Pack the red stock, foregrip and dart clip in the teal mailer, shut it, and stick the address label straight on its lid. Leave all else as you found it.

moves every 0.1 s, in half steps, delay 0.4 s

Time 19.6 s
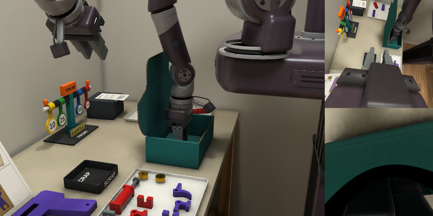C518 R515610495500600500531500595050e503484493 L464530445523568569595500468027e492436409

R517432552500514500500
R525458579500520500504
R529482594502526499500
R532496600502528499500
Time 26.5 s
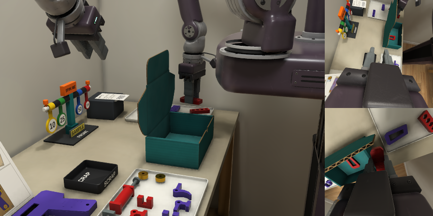C518 R526584528500600501552499586031e519457535 L464530445523568569595500468027e493436409

R493588479
R498588495
R500570500
R503546501
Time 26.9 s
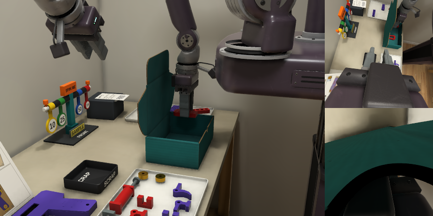C518 R520593509501600500532499595031e506467511 L464530445523568569595500468027e493436409

R504522500
R502506499
hold
hold
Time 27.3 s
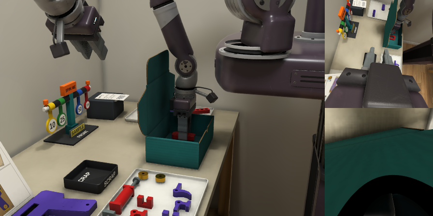C518 R520609509500600500532500595031e502484510 L464530445523568569595500468027e493436409

hold
hold
R503498501
hold
hold
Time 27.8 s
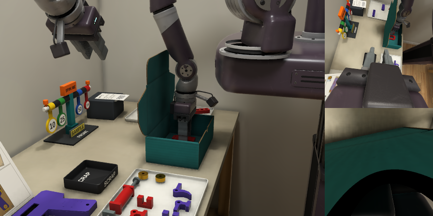C518 R520610509500600500532500595031e502485510 L464530445523568569595500468027e493436409

R503498501500498500510
R501498502500498500508
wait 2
R503494501
R504468500
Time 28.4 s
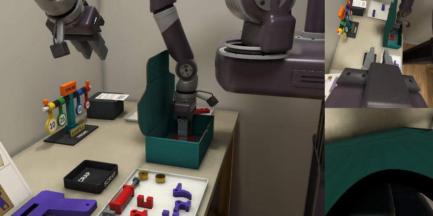C518 R520609509500600500531500595040e502485510 L464530445523568569595500468027e493436409

R502438499
R503416501
R505408506501498502503
R512424532503492501500
